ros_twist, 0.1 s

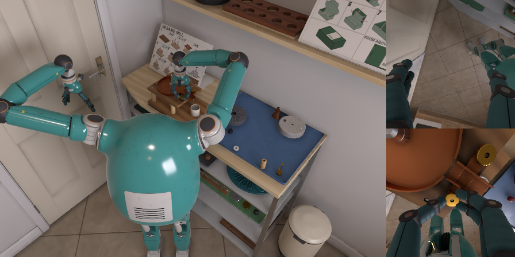R 433 -93 147, 0 -1 -100, -8 -100 1, 14, tips 0 -16 145, 12 16 146, -12 16 146. L 251 378 239, 0 -1 -100, -35 -94 1, 126, tips 0 75 145, 12 -74 147, -12 -74 147. Base. Camera -796 -186 1198, 69 2 -73, 2 -100 0

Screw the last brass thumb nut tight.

right_twist: {linear: {x: 0.005, y: -0.001, z: 0.005}, angular: {x: 0.02, y: 0.06, z: -2.12}}
right_gripper: {position: 0.000}
right_thumb: {thumb_x: 0.000, thumb_y: -0.030, thumb_z: 0.010}
right_index: {index_x: 0.000, index_y: 0.018, index_z: 0.008}
right_middle: {middle_x: 0.000, middle_y: 0.017, middle_z: 0.010}
left_twist: {linear: {x: 0.000, y: 0.000, z: 0.000}, angular: {x: 0.00, y: 0.00, z: 0.00}}
left_gripper: {position: 0.126}
left_thumb: {thumb_x: 0.000, thumb_y: 0.000, thumb_z: 0.000}
left_index: {index_x: 0.000, index_y: 0.000, index_z: 0.000}
left_middle: {middle_x: 0.000, middle_y: 0.000, middle_z: 0.000}
cmd_vel: {linear: {x: 0.000, y: 0.000}, angular: {z: 0.00}}
